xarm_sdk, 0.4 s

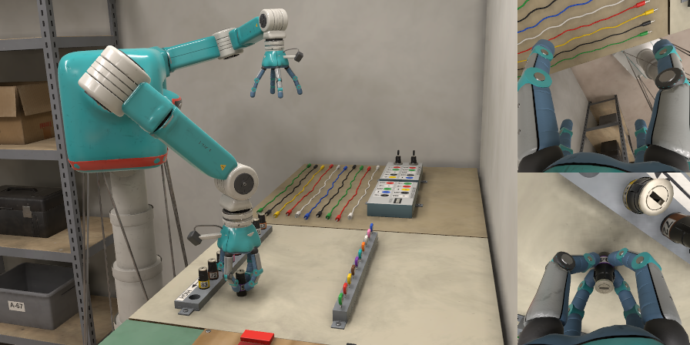R 264 -549 26, -1 -1 -100, 64 77 -1, 18, tips 0 -15 123, 16 0 122, 0 16 122, -16 0 122. L 458 108 342, 0 0 -100, 0 -100 0, 126, tips 0 73 123, 73 0 123, 0 -73 123, -73 0 123. Base. Camera 185 -1582 498, 12 97 -23, 99 -13 -5
right.set_servo_cartesian([263.9, -548.9, 26.1, -179.4, -0.3, 140.2])
right.set_gripper_position(120)
right.move_thumb(0.0, -15.0, 122.6)
right.move_index(15.6, 0.0, 122.3)
right.move_middle(0.0, 16.2, 122.3)
right.move_ring(-15.5, 0.0, 122.4)
left.set_servo_cartesian([458.4, 108.0, 341.6, -180.0, 0.1, 0.0])
left.set_gripper_position(850)
left.move_thumb(0.0, 72.7, 123.1)
left.move_index(72.8, 0.0, 123.1)
left.move_middle(0.0, -72.8, 123.1)
left.move_ring(-72.8, 0.0, 123.1)
base.move(0.0, 0.0, 0.0)

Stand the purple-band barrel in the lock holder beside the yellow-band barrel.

right.set_servo_cartesian([261.6, -549.3, 62.6, -179.3, -0.4, 138.9])
right.set_gripper_position(21)
right.move_thumb(0.0, -8.1, 119.5)
right.move_index(5.6, 0.0, 117.6)
right.move_middle(0.0, 5.9, 117.5)
right.move_ring(-5.4, 0.0, 117.6)
left.set_servo_cartesian([458.7, 108.0, 341.5, -180.0, 0.0, 0.0])
